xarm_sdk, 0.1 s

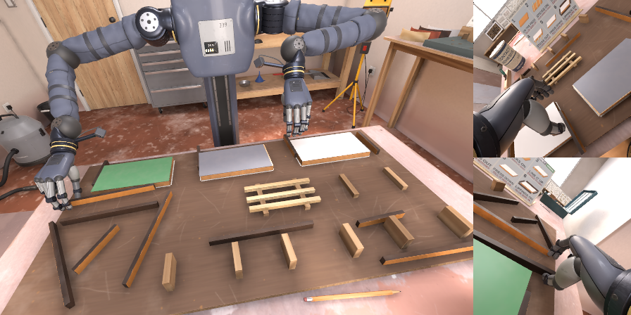R 552 -478 39, 39 1 -92, 92 0 39, 40, tips 15 20 124, 24 74 126, 6 74 125, -10 40 66, -21 39 60. L 445 176 127, 0 -1 -100, -99 14 0, 70, tips 15 -5 124, 21 -89 125, 4 -90 125, -12 -90 121, -27 -90 109. Base. Camera 1009 -45 482, -78 7 -63, 14 99 -6
right.set_servo_cartesian([551.5, -478.1, 38.8, 157.1, -0.3, 90.2])
right.set_gripper_position(350)
right.move_thumb(14.9, 19.6, 124.4)
right.move_index(23.7, 74.0, 125.7)
right.move_middle(6.1, 74.3, 125.2)
right.move_ring(-9.8, 40.5, 65.6)
right.move_little(-21.3, 38.9, 59.5)
left.set_servo_cartesian([445.3, 175.9, 127.2, -180.0, -0.4, -98.1])
left.set_gripper_position(617)
left.move_thumb(15.1, -4.7, 124.5)
left.move_index(21.0, -89.1, 125.3)
left.move_middle(4.3, -89.7, 125.3)
left.move_ring(-12.1, -89.7, 121.5)
left.move_little(-27.0, -90.1, 108.9)
base.move(0.0, 0.0, 0.0)

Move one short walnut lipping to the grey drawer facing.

right.set_servo_cartesian([563.2, -476.7, 39.5, 156.8, 0.0, 90.2])
right.set_gripper_position(351)
right.move_thumb(14.8, 19.8, 124.4)
right.move_index(23.7, 74.5, 125.6)
right.move_middle(6.2, 74.2, 125.4)
right.move_ring(-9.9, 40.5, 65.4)
right.move_little(-20.9, 39.0, 59.0)
left.set_servo_cartesian([445.3, 176.0, 127.1, -180.0, -0.4, -98.1])
left.set_gripper_position(619)
left.move_thumb(14.8, -5.3, 124.6)
left.move_index(20.9, -89.3, 125.3)
left.move_middle(4.4, -89.8, 125.3)
left.move_ring(-12.1, -89.5, 121.5)
left.move_little(-27.6, -90.9, 108.2)
base.move(-0.1, 0.0, 0.0)
